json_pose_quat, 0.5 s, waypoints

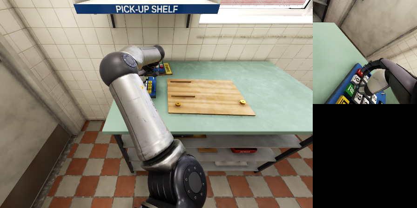R 377 -528 62, 0 0 -100, 94 35 0, 34, tips 13 16 104, 20 62 105, 5 62 105, -9 34 55. Base. Head -67 45. Camera 82 -77 458, 28 -65 -70, -92 -39 0
{"arm": {"position": [0.377, -0.528, 0.062], "rotation": [0.001, -0.568, -0.823, 0.000], "gripper": 0.034, "thumb": [0.013, 0.016, 0.104], "index": [0.020, 0.062, 0.105], "middle": [0.005, 0.062, 0.105], "ring": [-0.009, 0.034, 0.055]}, "base": [0.000, 0.000, 0.000], "head": [-1.168, 0.778]}

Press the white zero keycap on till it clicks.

{"arm": {"position": [0.361, -0.539, 0.057], "rotation": [0.008, -0.500, -0.866, 0.018], "gripper": 0.032, "thumb": [0.013, 0.018, 0.105], "index": [0.020, 0.061, 0.105]}}
